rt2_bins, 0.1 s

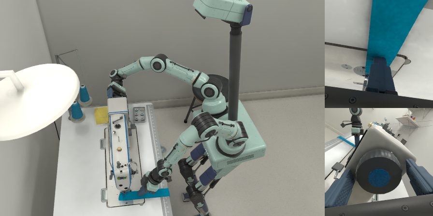R 464 -249 176, 12 99 -2, 71 -7 70, 94. L 433 260 20, 50 -5 -87, 11 99 0, 0. Camera 573 1175 1520, -18 -69 -70, -97 24 2

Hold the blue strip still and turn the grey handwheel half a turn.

0 128 128 128 128 128 128 0 128 128 128 128 128 128 255
